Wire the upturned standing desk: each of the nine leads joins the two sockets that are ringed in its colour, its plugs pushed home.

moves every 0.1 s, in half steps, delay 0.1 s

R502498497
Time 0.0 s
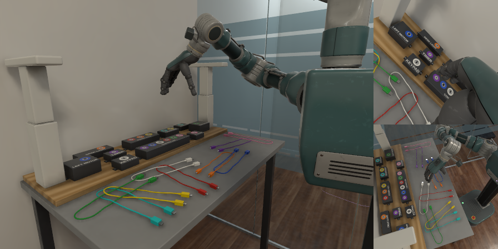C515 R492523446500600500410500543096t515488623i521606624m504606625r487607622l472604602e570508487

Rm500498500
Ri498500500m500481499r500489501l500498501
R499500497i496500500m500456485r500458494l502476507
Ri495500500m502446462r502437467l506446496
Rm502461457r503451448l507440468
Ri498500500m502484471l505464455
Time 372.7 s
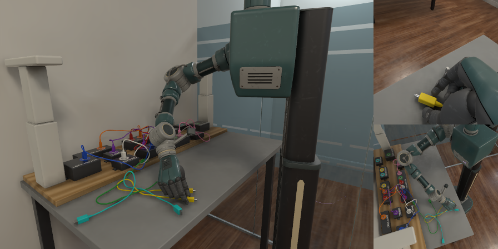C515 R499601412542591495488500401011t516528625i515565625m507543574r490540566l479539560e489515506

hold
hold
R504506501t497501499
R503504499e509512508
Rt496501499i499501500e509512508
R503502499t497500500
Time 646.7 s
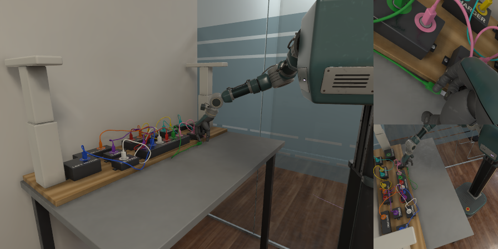C515 R519596545511597479423521560020t515522624i515571625m507544574r490540566l479539559e608513520

R515500486
R515500486
R515500486
R514502488i500499499
R514504488
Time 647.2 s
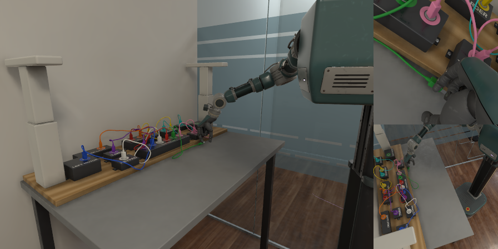C515 R523596542511597479423522560021t515522624i515572626m507544574r490540566l479539559e610510521

R514504488
R514502488
R514500488
hold
hold
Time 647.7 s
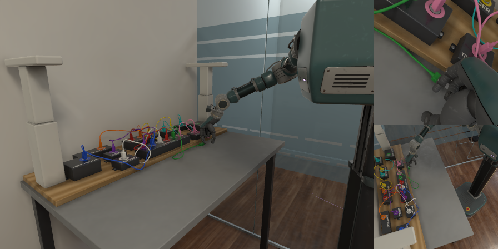C515 R526597539511597479423522560020t515522624i515571625m507544574r490540566l479539559e613508521

R502498497
hold
R499498497502500501500
R494494498504502505500
R488490499508504510500
R483490507511508512500
R478496511512508514500
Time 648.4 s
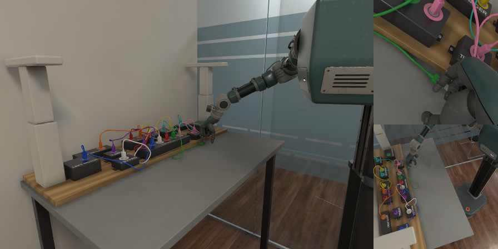C515 R525596540508598481423518562020t515522624i515571625m507544574r490540566l479539559e613507521

R480502511511506512500
R488506506508506510500
R496506502e496504499
R499506497
R501504498
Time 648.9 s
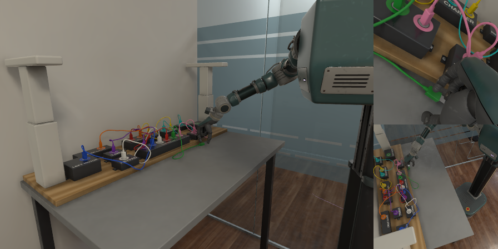C515 R520597542498599488426506567020t515522624i515571625m507544574r490540566l479539559e613509520

R503502495
R510500492
R514500488
R519500484
R521500480
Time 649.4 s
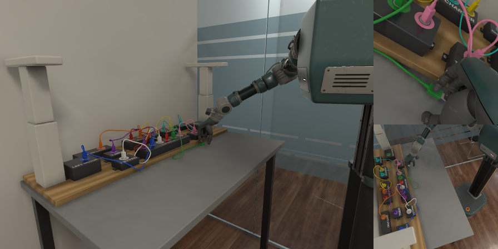C515 R522598542498599488426506567021t515522624i515572625m507544574r490540566l479539559e613508521

R524500480i500500501
R523498482
R523496482
R524498480
R520498482
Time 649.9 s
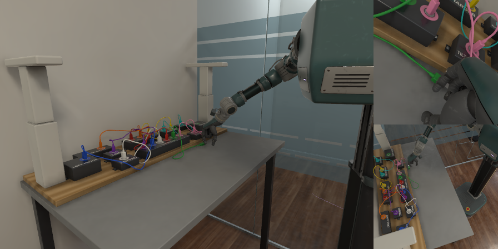C515 R527598537498599488426506567021t515522624i515572626m507544574r490540566l479539559e617504521

R514498488
R507498493
hold
hold
hold
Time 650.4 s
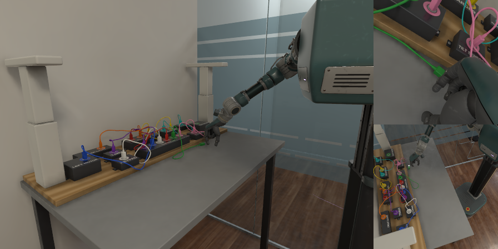C515 R530598535498599488426506567021t515522624i515572626m507544574r490540566l479539559e618501521

R498496499508492498500
R494494501515484496500
R491492499517480497500
R490494500515482496500
R492494502515484496500
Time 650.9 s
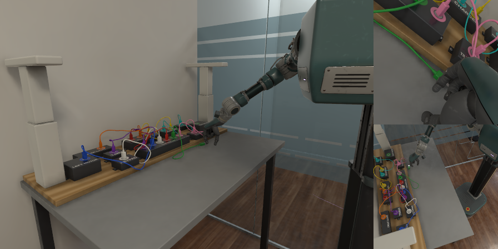C515 R529597536501600497419502559021t515522624i515572626m507544574r490540566l479539559e618502521

R492494504512484496500
R491494503512484496500
R489496502514484497500
R487498501515484496500
R488496504515484496500
